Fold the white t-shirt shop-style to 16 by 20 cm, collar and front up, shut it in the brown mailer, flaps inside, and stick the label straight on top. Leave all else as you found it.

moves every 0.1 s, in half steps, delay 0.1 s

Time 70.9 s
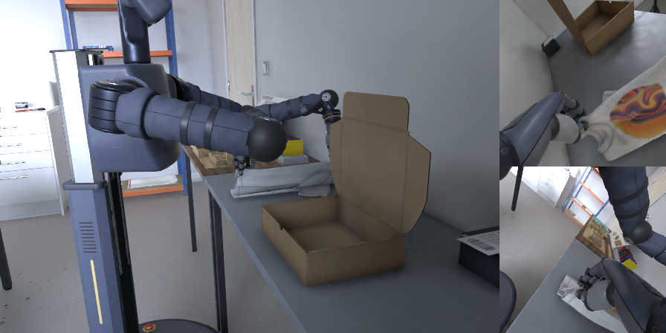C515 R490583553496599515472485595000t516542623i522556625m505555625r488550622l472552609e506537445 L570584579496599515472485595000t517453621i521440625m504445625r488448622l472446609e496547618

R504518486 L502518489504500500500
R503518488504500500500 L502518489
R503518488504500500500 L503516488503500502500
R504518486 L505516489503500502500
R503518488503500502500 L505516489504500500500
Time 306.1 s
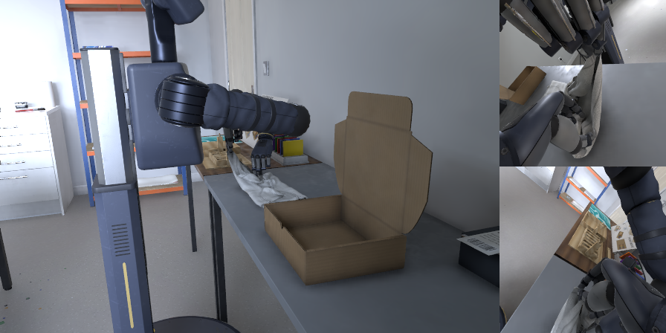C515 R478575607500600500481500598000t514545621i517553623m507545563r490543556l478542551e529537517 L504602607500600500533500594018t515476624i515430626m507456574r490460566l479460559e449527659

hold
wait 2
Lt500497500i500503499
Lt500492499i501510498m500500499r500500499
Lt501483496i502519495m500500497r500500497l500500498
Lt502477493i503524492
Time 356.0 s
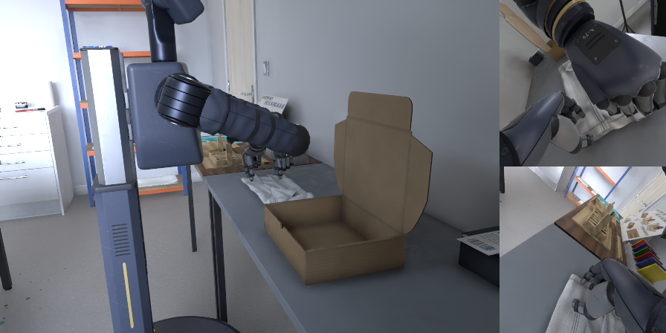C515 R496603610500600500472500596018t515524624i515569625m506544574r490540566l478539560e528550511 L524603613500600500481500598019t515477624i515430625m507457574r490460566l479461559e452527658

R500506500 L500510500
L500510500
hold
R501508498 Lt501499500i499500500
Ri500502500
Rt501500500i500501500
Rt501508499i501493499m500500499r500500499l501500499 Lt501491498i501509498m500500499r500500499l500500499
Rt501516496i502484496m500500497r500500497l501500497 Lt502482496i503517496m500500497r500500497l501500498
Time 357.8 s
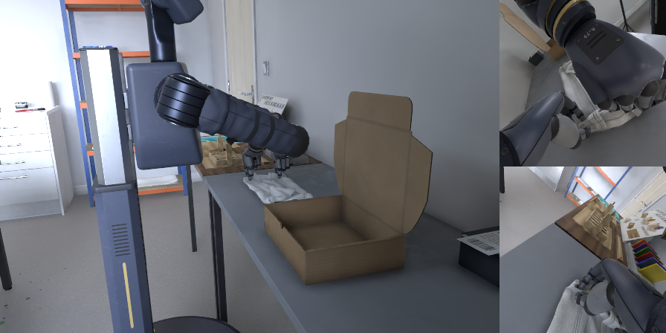C515 R496603610500600500472500596000t515537623i516557624m507544566r490541558l479540553e528550511 L524603613500600500480500598000t516464623i516443624m507456565r490459558l479460553e453528658

Rt500492502i499508502m499499507r500499506l500499505 Lt499508501i499492501r500501506l500501507
Rt500492502i499508502r500500504l500499504 Lt499508502i499492502m500502504r500500504
Rt500492501i499508501m500501504r500500503 L499508502t500507502i499492502m499501504r500500503l500499503
Rt500492501i499507501r500500502l501500502 Lt500507502i499492502m499500502r500500502l500500501
Ri499507501 Lt500506501i499493501m500499502
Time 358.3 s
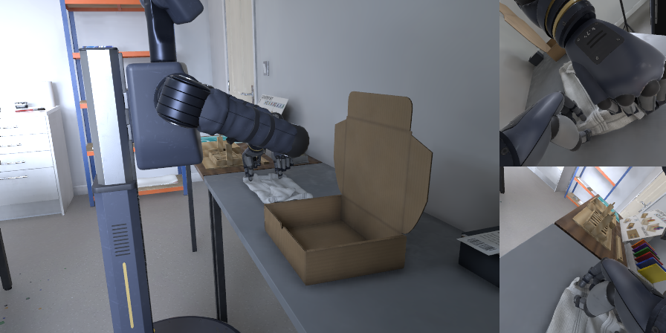C515 R495603610500600501472499596009t515530624i515564625m506543574r491540564l479539558e528550511 L524603613500600500481500598008t515470624i516437625m506458572r490461565l478461559e453528658

R503508499t500498501i499504501r499500502 Lt500504501i499495501
Rt501508499i501494499r499500500 Lm500499502r500499501
Rt502517495i502484495m500500497r500501498l500501498 Lt501496500i500502500m500499501
Rt503525491i504477491r500500497l500500497 L501508503t501490498i501509498m500500498r500499498l501500498
Rt502520492i503482493m500500497r500500497l501500497 Lt502483495i502515495m500500497r500500497
Rm500500497r500500497l501500498 L499508502t502478492i503520492m500500497l501500497
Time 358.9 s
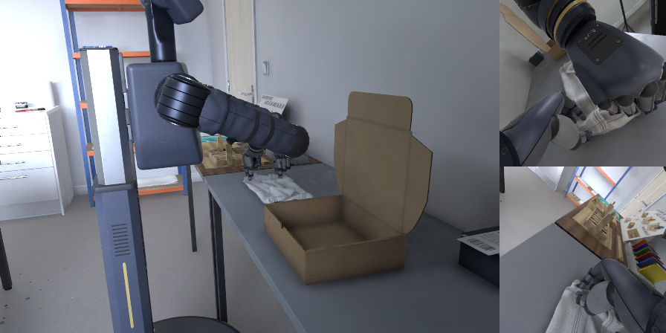C515 R496603610500600500472500596000t516539622i517556623m507544571r490540563l479539557e528550511 L524603613500600500481500598002t515465623i516440624m507457572r490460565l479461559e453528658

R500506500t503522491i504480491m500500497r500500497l501501498 Li503516494m500500497r500500497
R503508499t503524490i504478490m500500497r500500497l500500498 L499508502t502482493i503516494m500500497l501500497
R503508499t503521491i504481491m500500497l500500498 Li503517493m500500497r499500497
Rt502517494i503484494m500500497r500501497l500500498 Lm500500497r499500497l500500498
Rt501514495i502487495m500500497l500501498 Lm500500497l500500498
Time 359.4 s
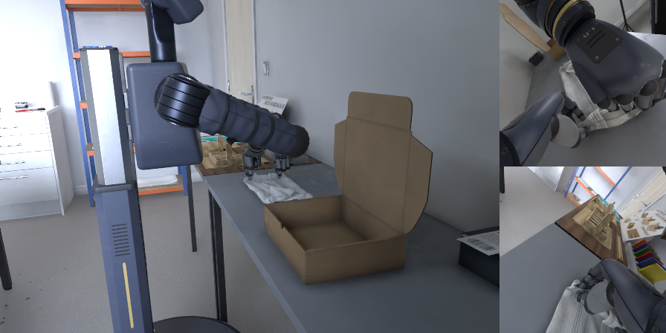C515 R496603609500600501472499596000t515540622i516556623m507544566r490540559l479539553e528550511 L524603613500600500481500598000t516462623i516444623m507456568r490460560l479461555e453528658

Rt501513495m500500497 L499510502t502480492i503518493m500500497r500499497l500499498
Rt502517494i503484494m500501498r500501499l500501499 Li503518492m500500497l500499498
Rt503525489i505477489l500501499 Li503519492m500499498
Rt503528486i505474486r499501499 Lt502479492r500499499l500499499
Rt504529485i506472485r499501499 L499510502m500499499
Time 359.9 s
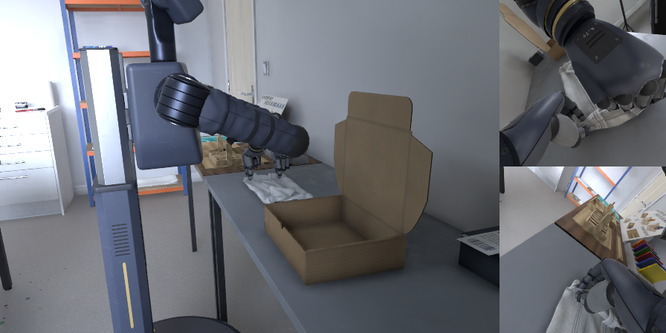C515 R496603610500600501472499596000t515540623i516556624m507545563r490542557l478541551e528550511 L525603613500600500480500598000t517461623i524445624m507456563r490459557l479460552e453528658

R502508501r500502499l500501500 Lt502481492i492515493r500499499l500499499
Rt504529485 Lt505484493i492512494r500499499
R503508499t504530485i506472485 Li495515493r499498499
Li501518492
Ri506471485 Lt510484494
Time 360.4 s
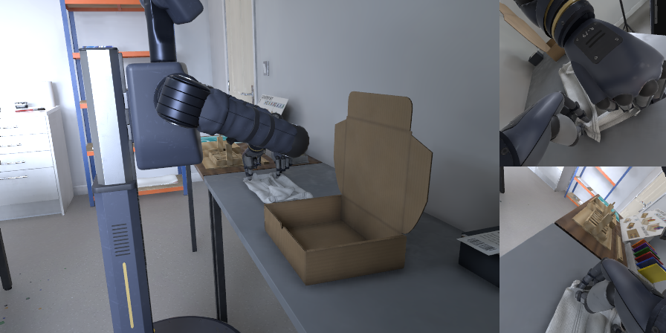C515 R496603610500600501472499596000t515540623i516556624m507545563r490543556l478542551e528550511 L524603613500600500480500598000t508455621i523448623m507455563r490457556l478459551e453528658

L499510502
Ri506471484 Li503519491
Rt504531484i506471484 Lt513482493
hold
L501508503
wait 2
R503498499 L501500503
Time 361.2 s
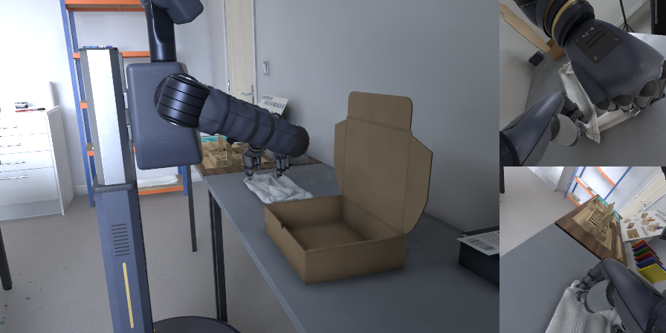C515 R496603610500600501472499596000t515540623i516555624m507545563r490543556l478542551e528550511 L524603613500600499481501598000t504456621i517448624m507455563r489457556l478459551e453528658

R503488495 L502488501
R504476490 L505476496
R505468484 L506466487
R505466477 L506466480
R508468472 L505470477
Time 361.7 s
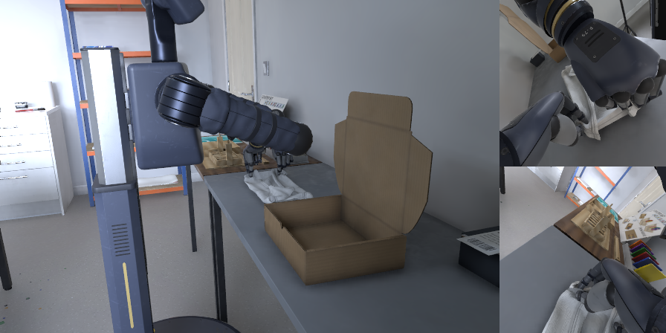C515 R497598607500600500472500596000t515540623i516555624m507545563r490543556l478542551e531547508 L525598612500600500481500598000t504456621i517448624m507455563r489457556l478459551e453526658

R508472472 L506472475
R508474472 L506472475
R506476475 L506476480
R505482482 L504482486
R501492491 L501492491
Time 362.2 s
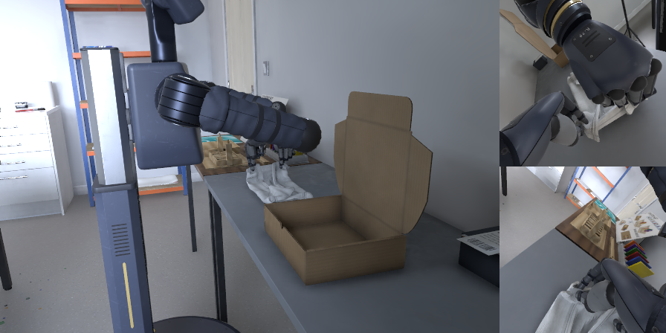C515 R499590600500600500472500596000t515540623i516555624m507545563r490543556l478542551e535544502 L527590606500600500481500598000t504456621i517448624m507455563r489457556l478459551e454524658

L499498497
R500500500 L500500500
hold
R501498498 L501498498
R501492491 L501492491
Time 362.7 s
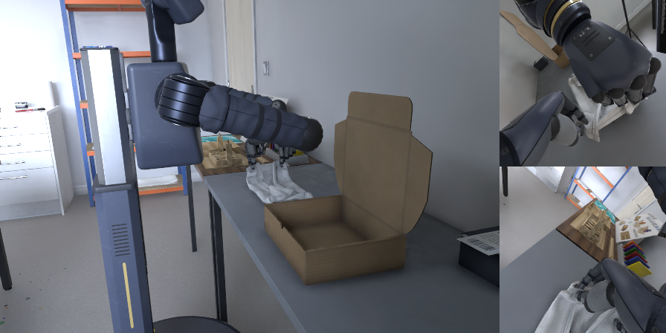C515 R499589599500600500472500596000t515540623i516555624m507545563r490543556l478542551e535544501 L527590605500600500481500598000t504456621i517448624m507455563r489457556l478459551e455524658

R504484483 L504484483
R506476475 L506476475
R509470468 L508470469e514482497
R508468465 L510468466
R508470465 L510468466
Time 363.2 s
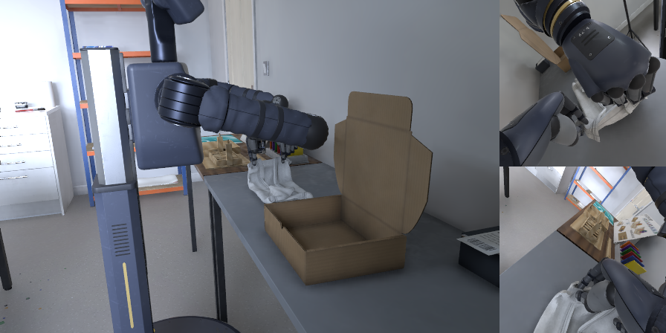C515 R501583592500600500472500596000t515540623i516555624m507545563r490543556l478542551e539541495 L528583598500600500481500598000t504456621i517448624m507455563r489457556l478459551e458520657

R508470465 L507470467501500498500
R509472463e514476471 L508472465
R511478460e514480464 L510476461
R512480458 L513480461500498500500
R512480458 L511482460
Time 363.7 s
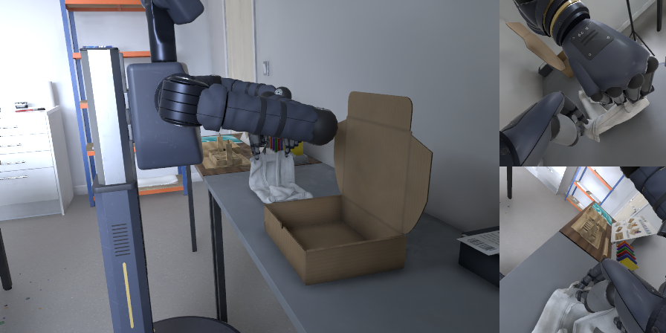C515 R503575581500600500472500596000t515540623i516555624m507545563r490543556l478542551e542536485 L531576588500600500480500598000t504456621i517448624m507455563r489457556l478459551e464518654

R512482458 L510482461500498500500
R512494458 L511492460500498500500
R512508458 L511506460500498500500e529492485
R512514458 L513516461500496500500
R512516458 L513516461
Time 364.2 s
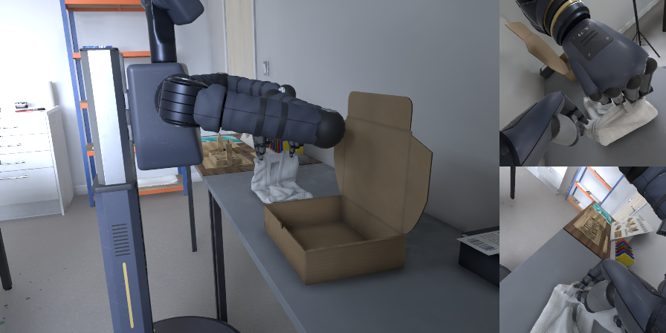C515 R507575569500600500472500596000t515540623i516555624m507545563r490543556l478542551e544537473 L534575577500600501477499597000t504456621i517448624m507455563r489457556l478459551e472516650

R511520460 L510520461498498499500
R510524461497498501500 L509524463
R509528463 L510528466500498500500
R510532466 L510532469
R510534469 L509534470500498500500
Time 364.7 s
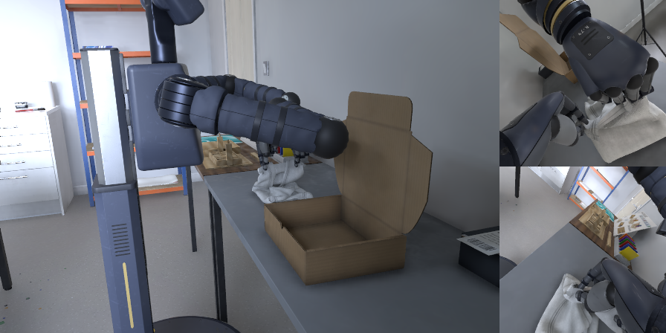C515 R510582559500600499472501596000t515540623i516555624m507545563r490543556l478542551e542540461 L537582567500600500476500597000t504456621i517448624m507455563r489457556l478459551e479519645

R508534469 L508534472500496500500
R507538471e490508463 L507536474
R507538474 L506536475499496497500
R507532478 L505532482
R505524484 L504524486500498500500
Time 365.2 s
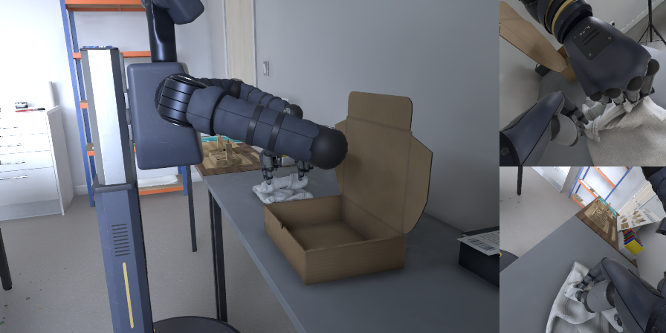C515 R512592551500600499472501596000t515540623i516555624m507545563r490543556l478542551e539544452 L539592560500600500473500596000t504456621i517448624m507455563r489457556l478459551e484523641

R503512492501500498500 L503512492
hold
hold
hold
hold
L500500500
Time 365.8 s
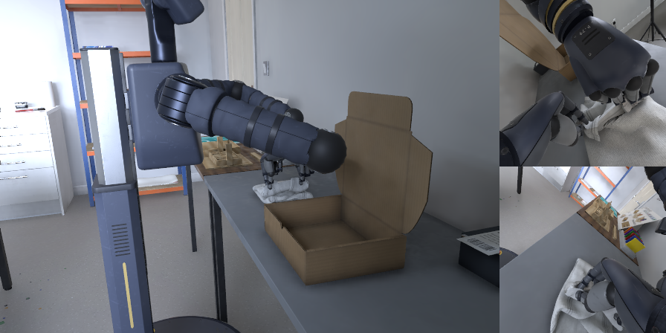C515 R512593550500600500472500596000t515540623i516555624m507545563r490543556l478542551e538544450 L540594559500600500472500596000t504456621i517448624m507455563r489457556l478459551e485524640

hold
R500502496 L499504497
R502508489 L500506493
R504510486 L499508490e510494492
R504510486 L500508488e510494492
R504508486 L501508491e507504493
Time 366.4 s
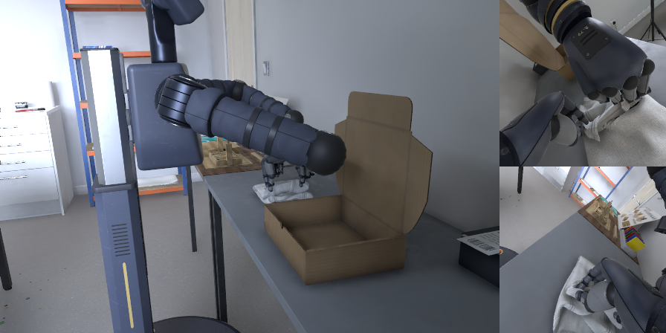C515 R513595548500600500472500596000t515540623i516555624m507545563r490543556l478542551e538545447 L540595557500600500472500596000t504456621i517448624m507455563r489457556l478459551e487524639

R503508488 L501508491
R501508491 L500506493
hold
L500500500
hold
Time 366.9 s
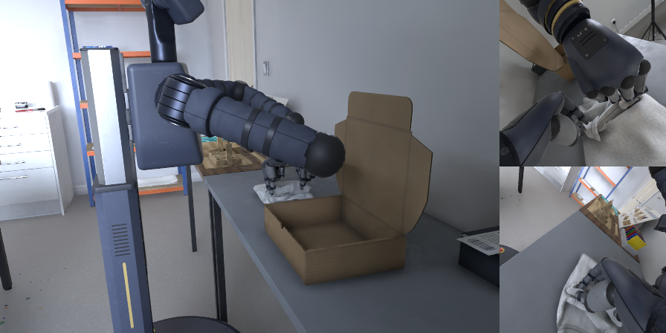C515 R514597546500600500472500596000t515540623i516555624m507545563r490543556l478542551e537545445 L540597556500600500472500596000t504456621i517448624m507455563r489457556l478459551e488524638

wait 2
Rt504529485i505472485r499500500 Lt513483494i503517492
Rt502518492i503482492m500499503r500498503l501498502 Lt512492498i501509496m500500502r500502502l501501503
Rt500502499i500497499m499499507r500498507l501497504 Lt511504502i499498500m499501507r501503508
Rt499494501i498504501l501498507 Lt511510504i499493502m499501510r500502506l501502507
Rt500494501i498505501m500500506r500499503 Lt513510504i499492502l500501504
Rt500494501i498505501m500501504r500500502 Lt509506502i499494501m500500505r500500502
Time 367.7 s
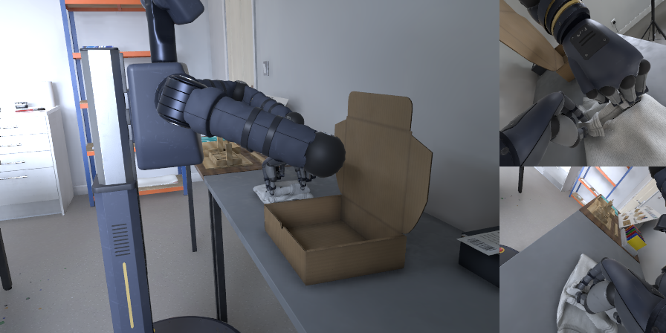C515 R514597546500600500472500596000t515536624i516558625m506543570r490541563l479539558e537545445 L540596556500600500472500596001t514465624i516441626m506456572r490459562l479461557e488524638

Rt500493500i499507500m500500502r500500502l500500502 Lt503507500i499493500m500500502r500500502l500500502
Rt500495500i499505500m500500502r500500502 Lt499505500i499495500r500500502
Ri500503500r500500502 Lr500500502
Li500499500r500500502l501500501
Rt500494500i500506500r500499501 Lt499505500i500495500
R500498500
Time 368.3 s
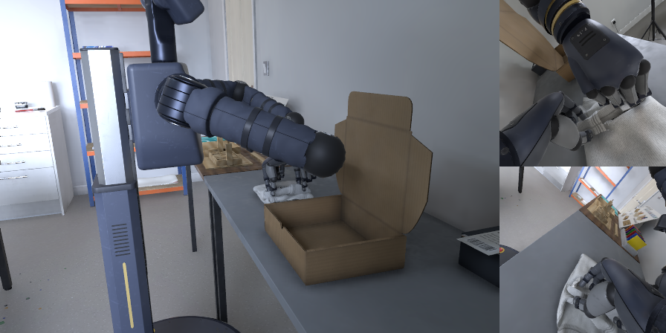C515 R514597546500600500472500596010t515529624i515564625m506544574r490541565l479539560e537545445 L540597556500600500472500596011t516472625i515435626m506456574r490460566l479461559e488524638

R500496500t500495500i499505500 L500498500i500495500
R500496500t500493500i500507500 L500496500t500507500i500493500
R500494500 L500494500t500505500i500495500
R501492498t500494500i500506500 L500490500t500507500i500493500
R501488498 L499486497
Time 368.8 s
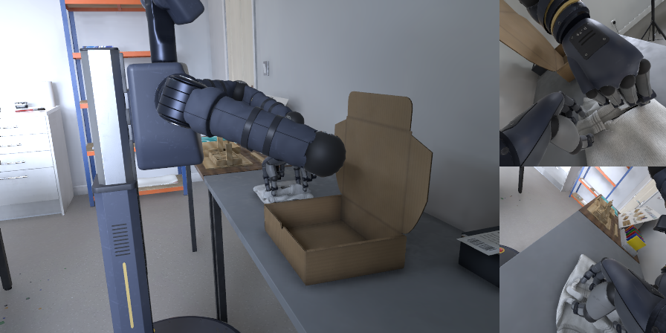C515 R514595546500600500472500596025t515519624i515575625m506544574r490540566l479539560e537544445 L540596556500600500472500596024t515480625i515426626m506456574r490460566l479461560e488524638

R499480497 L499480497
R499472497 L499474497
R501466498 L499468497
R501466498 L500466496
R500468496 L502466497
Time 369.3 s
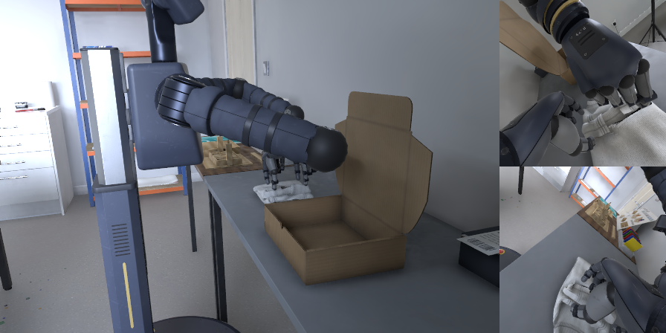C515 R514588545500600500472500596029t515516624i515577625m506544574r490540566l479539560e538541445 L540589555500600500472500596030t515484625i515422626m506456574r490460566l479461560e487520639

R500470496 L501470498
R501476498 L501476498
R501484498 L499484497e502486501
R500492500
L500498500
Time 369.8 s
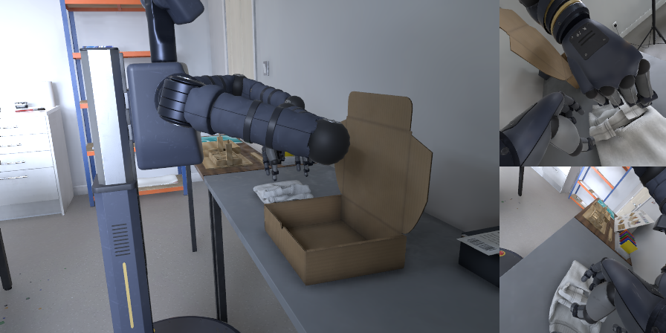C515 R514582545500600500472500596029t515516624i515577625m506544574r490540566l479539560e539537444 L540582554500600500472500596030t515484625i515422626m506456574r490460566l479461560e487517639

hold
hold
hold
R501512506489500498500t500498500i500502500 L496512502490500496500t500502500i500499500
R502522511482500495500t500496500i500504500 L492524505480500494500t500503500i500497500
R503526514478502493500t500492500i500508500 L493528507478498493500t500508500i500493500
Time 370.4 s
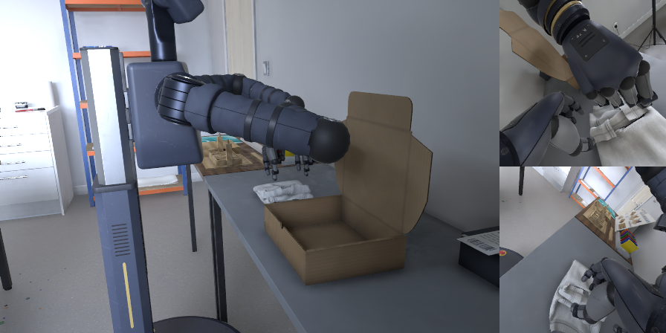C515 R514584545501600495472505596031t515515624i515579625m506544574r490540566l479539560e540537449 L539584554502600495472505596031t515485625i515421626m506456574r490460566l479461560e484522641

R504528512481502493500i500506500 L494528506480498494500
R501532506489500495500 L496532500488500497500
R501536498 L499536497
R502538494 L500538496
R500536496 L500536496e507514493
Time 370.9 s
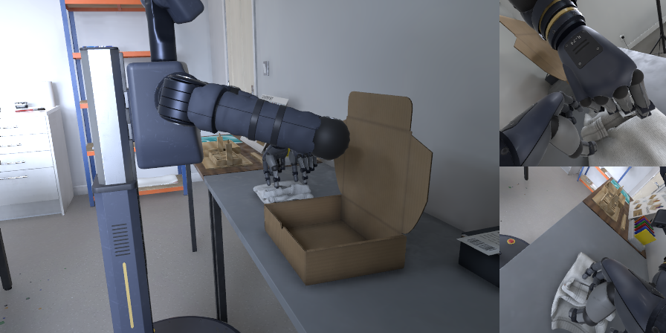C515 R515593546505598483473518595041t515508624i515585625m506544574r490540566l479539560e541540455 L539593555505599484472517594042t515492625i515415626m506456574r490460566l479461560e481531643

R500520500 L499522497
R500506500
hold
hold
hold
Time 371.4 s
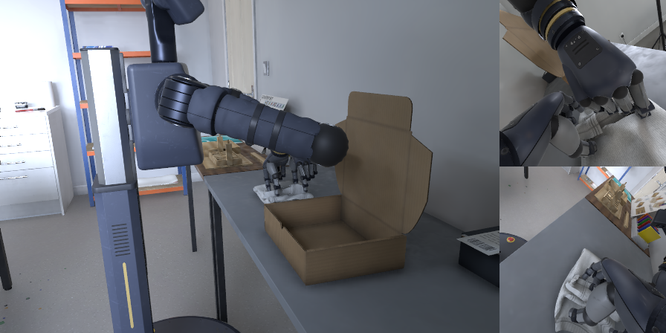C515 R515597546505599484473517595041t515508624i515585625m506544574r490540566l479539560e540542455 L539597554505599484472517595042t515492625i515415626m506456574r490460566l479461560e482532642

R502500497 L502500497
R503500492499500502500 L503500492498500499500
R504500486 L503500488
R505498484 L505498484
R505494484 L505494484
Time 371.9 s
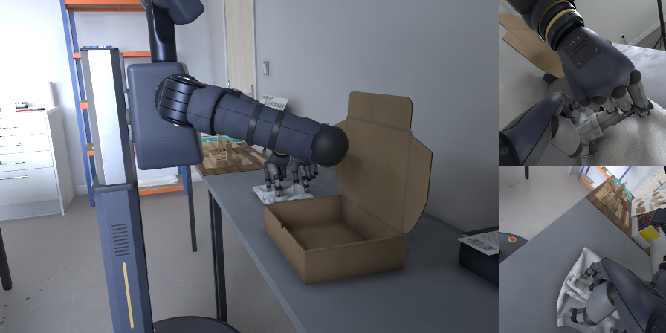C515 R516597543504598483473517595041t515508624i515585625m506544574r490540566l479539560e540542452 L539597552505598483472518594042t515492625i515415626m506456574r490460566l479461560e483532641

R504490486e501486484 L504490486
R503488488 L503488488
R502486489 L502486489
R504486490 L502486489
R504486490 L502484489
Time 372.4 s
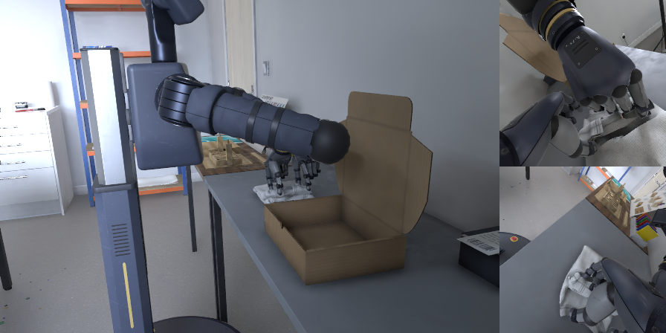C515 R517593540504598483473517595041t515508624i515585625m506544574r490540566l479539560e540539448 L540593548505598483472518594042t515492625i515415626m506456574r490460566l479461560e485530639

R504484490 L504484490
R502484489 L504486490
R502486489 L502488489
R503488488 L503488488
R504492486 L504490486
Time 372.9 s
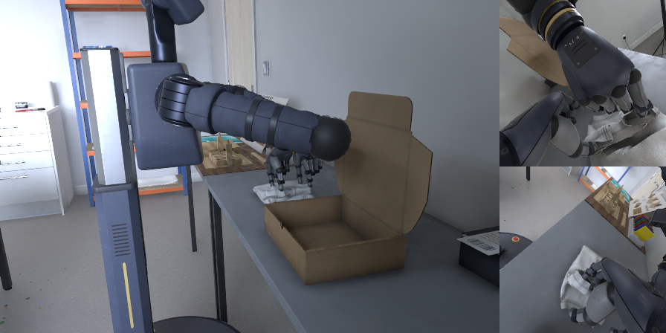C515 R518589537504598483473517595041t515508624i515585625m506544574r490540566l479539560e539536445 L541590545505598483472518594042t515492625i515415626m506456574r490460566l479461560e487528638

R505496484 L505494484
R505496484 L505496484e511492490
R505498484 L505498484e512492489
R505500484 L505500482e513496487
R504504483 L504504483e514500485
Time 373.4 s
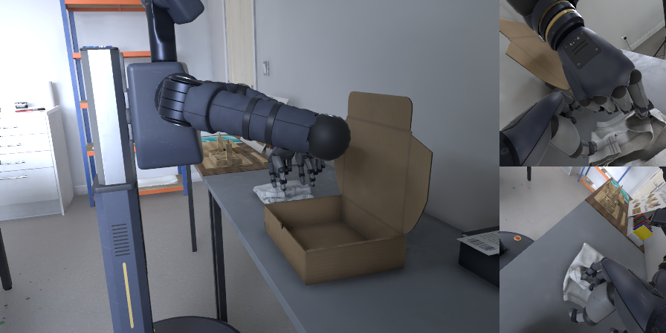C515 R519589533504598483473517595041t515508624i515585625m506544574r490540566l479539560e538535440 L543589541505598483472518594042t515492625i515415626m506456574r490460566l479461560e491527635

R504506483 L505506484
R504504483 L505504484
R504500486 L504498486
R504494490 L502494489
R502488494 L502488494
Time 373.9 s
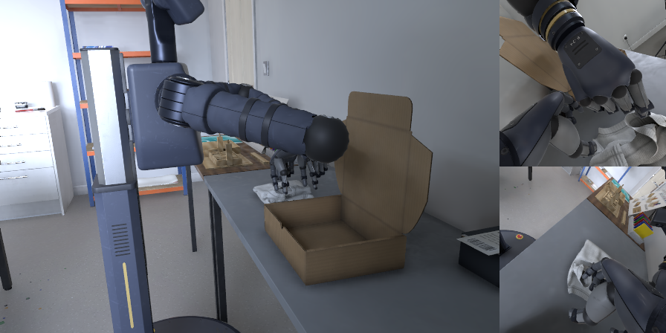C515 R520589529504598483473517595041t515508624i515585625m506544574r490540566l479539560e536535436 L544589537505598483472518594042t515492625i515415626m506456574r490460566l479461560e493527632

R500484496 L500484496
R502484497 L500482496
R502484497 L500482496
R500486496 L500486496
R500488496 L501490498
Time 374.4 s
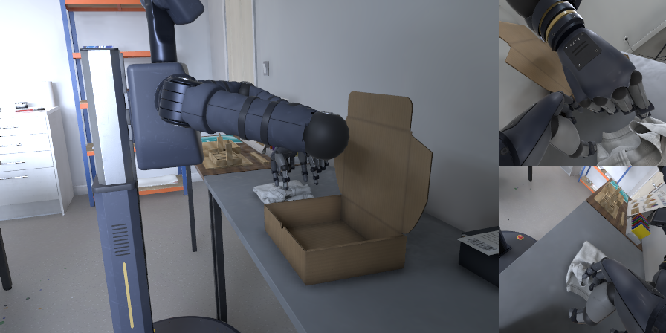C515 R521585528504598483473517595041t515508624i515585625m506544574r490540566l479539560e536533435 L544585536505598483472518594042t515492625i515415626m506456574r490460566l479461560e494525631

L500494500
hold
hold
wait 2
R494502510t500502500i500499500 L498502511498500499500
R486504522498500499500t500503500i500497500 L497506524t500495500i500506500m500500499r500500499l500500499
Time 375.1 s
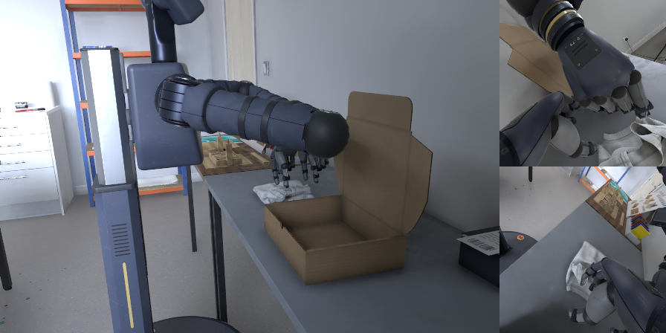C515 R521584527504598483473517595041t515508624i515585625m506544574r490540566l479539560e536533435 L544584536505598483472518594042t515492625i515415626m506456574r490460566l479461560e493525632

R480508532494500498500t501509500i501492500l500500499 L495508535496500500500t500498500i499503500m500501500r500501500l500501500
R475508539492498497500t500503500i500497500l501500500 L493508541494500498500t500496500i500504500r500500499l500500499
R473510539493498496500t500506500i500494500e521500561 L493510545492502497500t501487499i501512499m500500498r500500498l500499498e465518532
R474510538495500497500t501515498i501485498m500500497r500500497l500500498 L494512543492502497500t500497500i500503500m500499500r500500501l500500501e466520528
R479514534497500498500t500502500i500496500m500499500r500501500l499500500 L495516537494500498500t500499500i500502500r500500501l500500501
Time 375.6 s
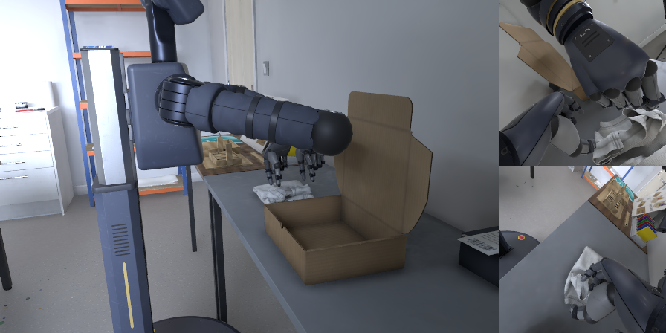C515 R515586537507597478472523593029t515516624i515577625m506544574r490540566l479539559e541534450 L543586546507597478473523593026t515482624i516426625m506457573r490460564l479461558e485530640

R483522527496500500500t500496500i499505500m500500501r500500501l500500501 L495522530i500496500
R489534517t500492501 L495534518i500498500m500500501
R496542510 L497542508500500500500
R498538503i500501500 L500538504
R499528502 L500528504
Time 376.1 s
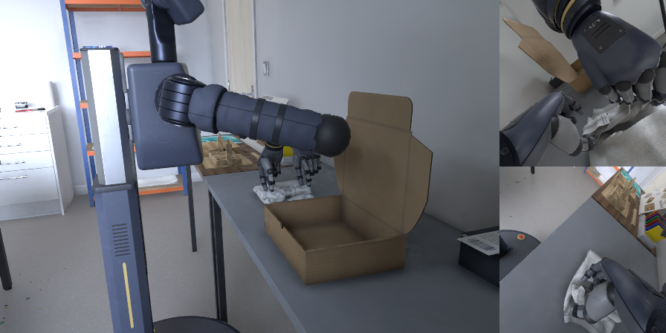C515 R511595542507597475472526593031t515515624i515578625m506544574r490540566l479539560e542539457 L542595552507597475473526593030t515484625i515422625m506456574r490460566l478461559e481537642

R499516502 L499516502
R499504502
hold
hold
hold
R500500496 L500498496
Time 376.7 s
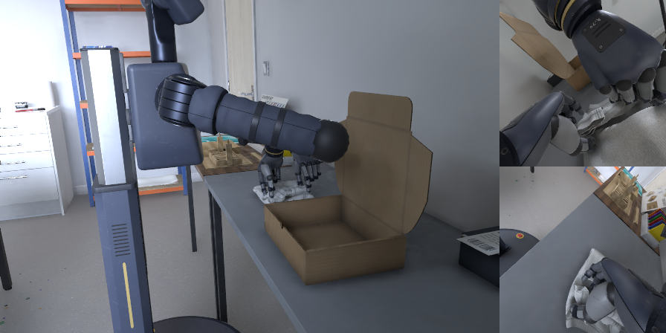C515 R511598543507597475472525593031t515515624i515578625m506544574r490540566l479539560e541540457 L542598552507597476473525593030t515484625i515422625m506456574r490460566l478461559e480538641

R504500490 L502498489
R505500484 L504500486
R505498482 L506500483
R506500480 L506498480
R506500480499502497500 L505498482
